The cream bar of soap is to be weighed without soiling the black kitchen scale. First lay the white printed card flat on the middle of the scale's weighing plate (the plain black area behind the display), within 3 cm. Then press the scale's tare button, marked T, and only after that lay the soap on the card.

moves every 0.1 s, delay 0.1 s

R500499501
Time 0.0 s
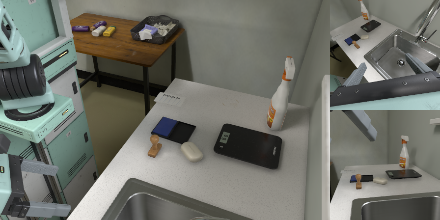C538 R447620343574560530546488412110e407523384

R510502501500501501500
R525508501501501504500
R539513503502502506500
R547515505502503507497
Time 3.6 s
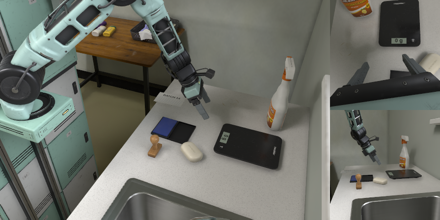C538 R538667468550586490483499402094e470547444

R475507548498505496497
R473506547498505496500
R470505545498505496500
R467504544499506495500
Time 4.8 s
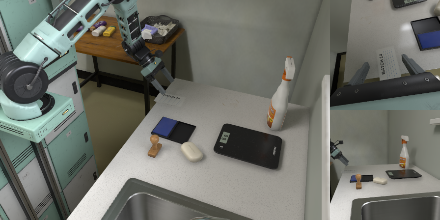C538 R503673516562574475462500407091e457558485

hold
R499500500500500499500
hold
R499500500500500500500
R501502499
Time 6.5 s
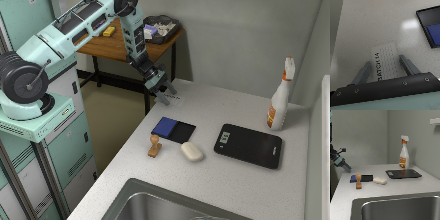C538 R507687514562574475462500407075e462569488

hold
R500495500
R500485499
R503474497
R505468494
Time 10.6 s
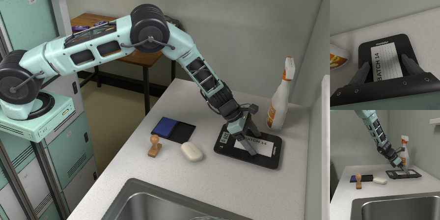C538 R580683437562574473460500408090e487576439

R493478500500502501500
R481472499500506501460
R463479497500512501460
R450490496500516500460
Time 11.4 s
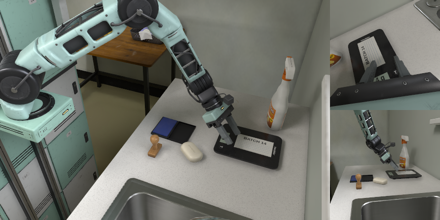C538 R556674435552575459437500422050e479560443

R489506499500503500460
R496501500500501500460
R499500500500500500484
hold
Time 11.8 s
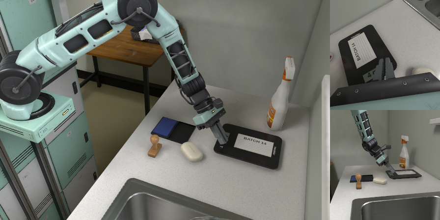C538 R550678435549575455432500426005e479561445

hold
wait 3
R498498501
hold
hold
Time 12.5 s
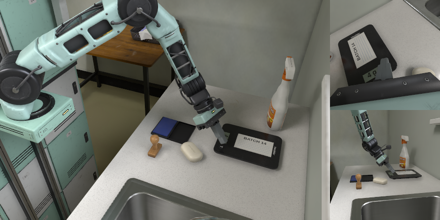C538 R550678435549575456432500426000e479561445

hold
R499507500
R499514500
R499515499
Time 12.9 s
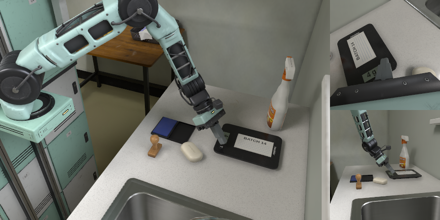C538 R550680435549575456432500426000e480561446

R499510500
R499505500
hold
hold
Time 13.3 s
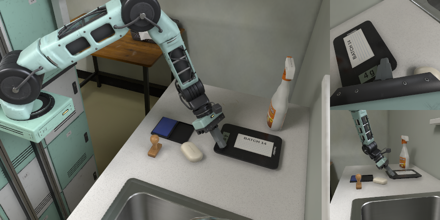C538 R550683435549575455432500426000e481565446

R497489500500502501500
R492477500500504501540
R480470499500509500540
R467473498500513500540
R457481498500515500540
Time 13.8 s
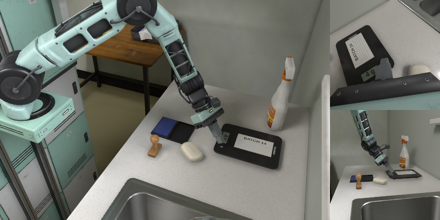C538 R546676434546575452428500431000e478559446

R453491498500516500540
R454498499500514500540
R460501499499511500537
R473501499499507500500
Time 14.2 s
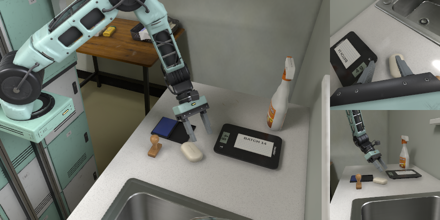C538 R528671433535575444415500448073e472551448

R487500500
hold
hold
hold
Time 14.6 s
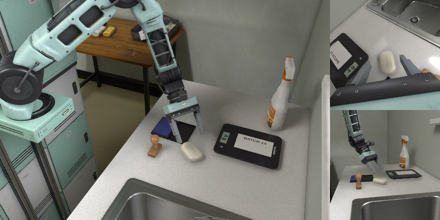C538 R521671433531575442412500453080e471550449

R500511496500501500500
R500523492
R500529491500501500500
R500528494
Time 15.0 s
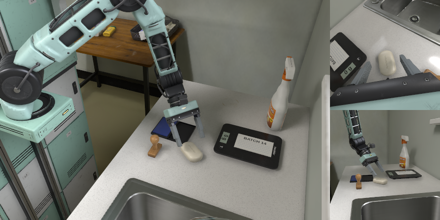C538 R521674432531575441411500454080e474554449

R500523498
R499517500
R499508500
R499502500
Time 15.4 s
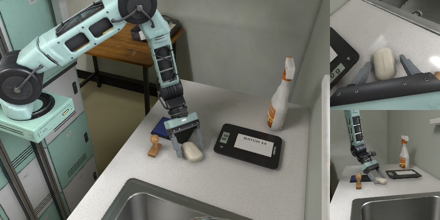C538 R521686430530575441411500454080e478562451

hold
R499499501500500500471
hold
hold
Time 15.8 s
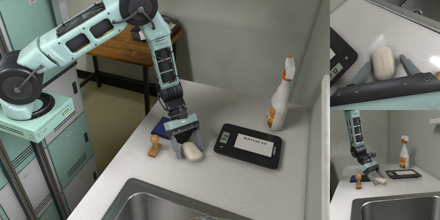C538 R521687430530575441411500454080e479562451

hold
hold
hold
R500497500500500500496
R500489500
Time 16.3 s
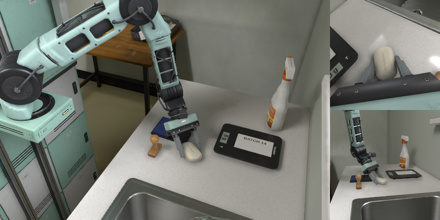C538 R521687430530575441411500454055e479562451

R500478500
R503469501
R505467501
R504478501
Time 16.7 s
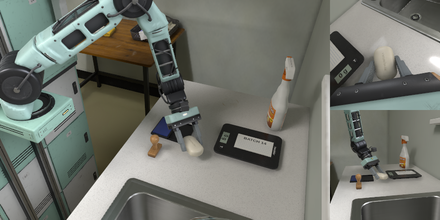C538 R522679430530575441411500454054e476556449

R501491500
R500498500
hold
hold
R516498502500496500500
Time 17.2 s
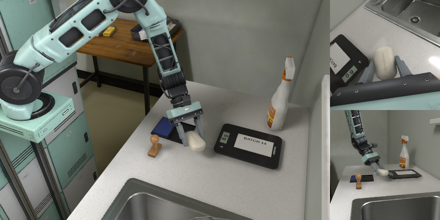C538 R523674430530575441411500454054e473552447

R533497505500492500500e505506499
R542496506500488500500
R542496507500484499500
R543496507500482499500
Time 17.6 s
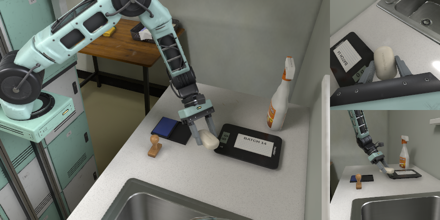C538 R537673432537575446418499443054e475555447

R543497508500482500500
R543497507500482500500
R543498508500481500500
R542498508501481499500
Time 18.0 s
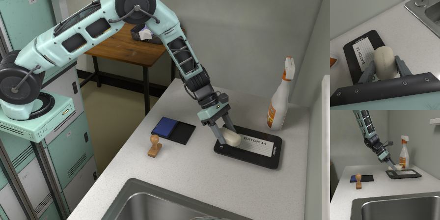C538 R555672434550575457435499424054e478558443

R542500508501482499500
R540505507500484500500
R536511507500487500500
R524516505500492499500
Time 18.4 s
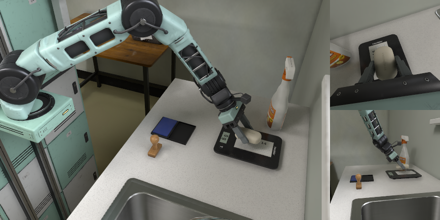C538 R573674437558576470456499410054e483565439

R512518503
R504515502
R500511501
R498506501
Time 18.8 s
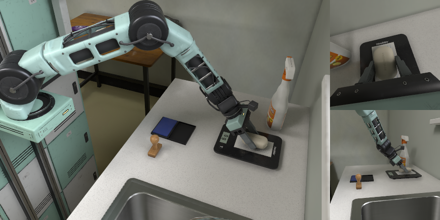C538 R578680438560575473460500408054e486574438

hold
hold
R499500500
hold
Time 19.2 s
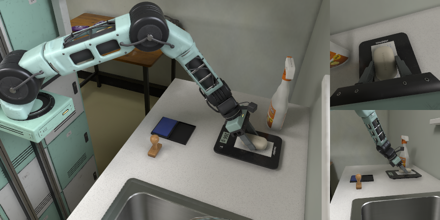C538 R578682438561575473460500408054e487575439

R499499500500500500526
hold
hold
hold
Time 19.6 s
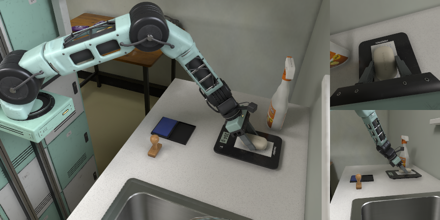C538 R578682438561575473460500408066e487575438

hold
hold
R496492502500500500503
R490480503
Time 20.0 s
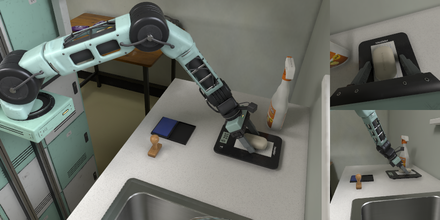C538 R578682438560575473460500408083e487575438

R482469505500498500516e486467503
R475464506500496500500e480459502
R469464506500492500511
R465466505500489500500
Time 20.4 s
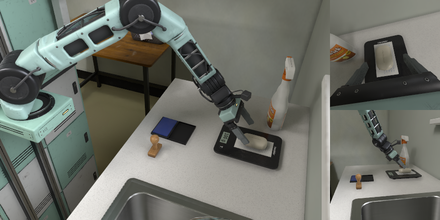C538 R570669440562575476464500407110e482563439

R464471504500488500500
R467475503500490501500
R476483503500494501500
R488491502500497500500
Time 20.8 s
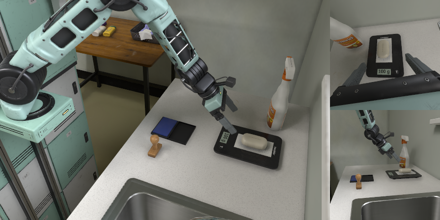C538 R556658441564575485478500402110e471547434

hold
hold
hold
hold
